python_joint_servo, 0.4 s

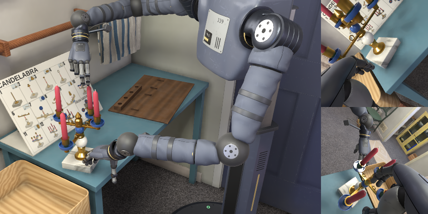R joints 53 66 -57 100 -76 64 130, 492 -279 314, 1 1 -100, 29 96 1, 52, tips 15 14 124, 24 81 126, 6 81 125, -10 40 64, -21 38 58. L joints 24 15 -47 77 50 -44 -40, 511 -17 78, 14 -10 -99, -38 91 -15, 96, tips 15 12 123, 21 -103 125, 4 -107 125, -13 -107 122, -28 -104 102. Torso joints 848. Base. Camera 735 935 882, -36 -79 -49, -91 40 3
right.servo_j([0.928, 1.158, -0.999, 1.748, -1.333, 1.118, 2.265])
right.gripper.move(0.052)
right.move_thumb(0.015, 0.014, 0.124)
right.move_index(0.024, 0.081, 0.126)
right.move_middle(0.006, 0.081, 0.125)
right.move_ring(-0.010, 0.040, 0.064)
right.move_little(-0.021, 0.038, 0.058)
left.servo_j([0.425, 0.254, -0.823, 1.350, 0.872, -0.768, -0.694])
left.gripper.move(0.096)
left.move_thumb(0.015, 0.012, 0.123)
left.move_index(0.021, -0.103, 0.125)
left.move_middle(0.004, -0.107, 0.125)
left.move_ring(-0.013, -0.107, 0.122)
left.move_little(-0.028, -0.104, 0.102)
torso.move(0.848)
base.move(0.000, 0.000, 0.000)

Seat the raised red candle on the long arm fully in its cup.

right.servo_j([0.970, 1.286, -0.944, 1.878, -1.262, 1.181, 2.344])
right.move_index(0.024, 0.080, 0.126)
right.move_ring(-0.010, 0.040, 0.066)
right.move_little(-0.021, 0.039, 0.059)
left.servo_j([0.299, 0.463, -0.704, 1.689, 0.775, -0.871, -0.444])
left.gripper.move(0.095)
left.move_index(0.021, -0.106, 0.124)
left.move_middle(0.004, -0.106, 0.125)
